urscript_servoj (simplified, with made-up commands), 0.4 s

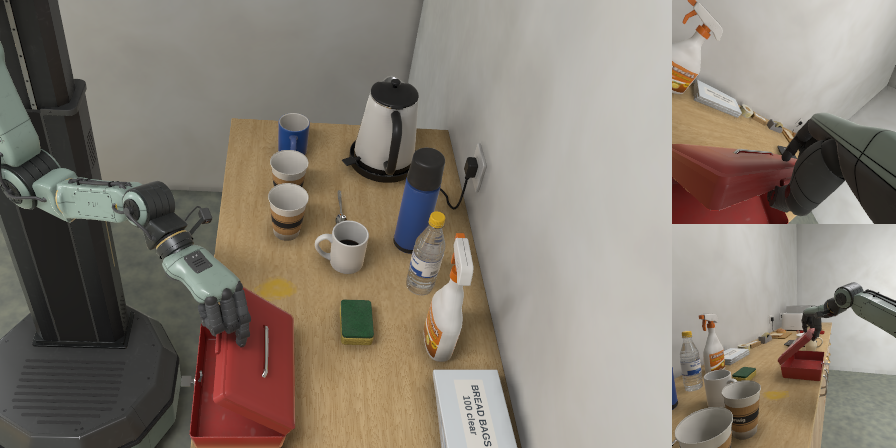R joints -56 10 106 -18 -55 11, 469 502 173, 39 23 -89, 62 65 44, 27, tips 19 24 149, 19 88 150, 8 52 89, -14 48 80. Torso joints 790. Camera 1206 577 1186, -71 8 -70, 3 100 9
servoj([-0.9841, 0.1668, 1.8579, -0.3138, -0.9603, 0.1847])
rq_move(195)
set_thumb([0.019, 0.024, 0.149])
set_index([0.019, 0.088, 0.150])
set_middle([0.008, 0.052, 0.089])
set_ring([-0.014, 0.048, 0.080])
set_torso([0.790])

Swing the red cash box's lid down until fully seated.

servoj([-0.9978, -0.0241, 1.8024, -0.7389, -0.6051, 0.6642])
rq_move(232)
set_thumb([0.020, 0.031, 0.148])
set_index([0.020, 0.081, 0.149])
set_middle([0.008, 0.052, 0.085])
set_ring([-0.014, 0.048, 0.076])
